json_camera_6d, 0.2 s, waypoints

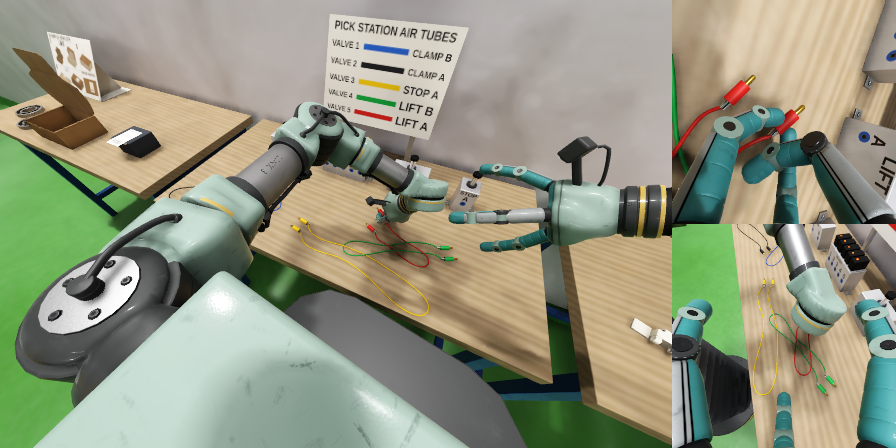R 246 -21 384, -63 -5 78, 77 -15 62, 142, tips 0 -82 147, 71 41 147, -71 41 147. L 154 -36 735, -22 13 97, -40 -91 3, 19, tips 0 -28 102, 12 -2 145, -12 -2 145. Base. Head 33 52. Camera 608, 0 -61 -79
{"right": {"position": [0.246, -0.021, 0.384], "rotation": [-0.088, -0.988, -0.128, 0.773, -0.149, 0.616], "gripper": 0.142, "thumb": [0.000, -0.082, 0.147], "index": [0.071, 0.041, 0.147], "middle": [-0.071, 0.041, 0.147]}, "left": {"position": [0.154, -0.036, 0.735], "rotation": [-0.888, 0.383, -0.255, -0.404, -0.914, 0.031], "gripper": 0.019, "thumb": [0.000, -0.028, 0.102], "index": [0.012, -0.002, 0.145], "middle": [-0.012, -0.002, 0.145]}, "base": [0.000, 0.000, 0.000], "head": [0.569, 0.905]}

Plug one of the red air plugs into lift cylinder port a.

{"right": {"position": [0.246, -0.021, 0.384], "rotation": [-0.088, -0.988, -0.129, 0.774, -0.149, 0.615], "gripper": 0.142, "thumb": [0.000, -0.082, 0.147], "index": [0.071, 0.041, 0.147], "middle": [-0.071, 0.041, 0.147]}, "left": {"position": [0.158, -0.063, 0.725], "rotation": [-0.958, 0.260, -0.125, -0.271, -0.959, 0.079], "gripper": 0.004, "thumb": [0.000, -0.028, 0.102], "index": [-0.004, 0.000, 0.138], "middle": [0.003, 0.001, 0.137]}, "base": [0.000, 0.000, 0.000], "head": [0.569, 0.905]}
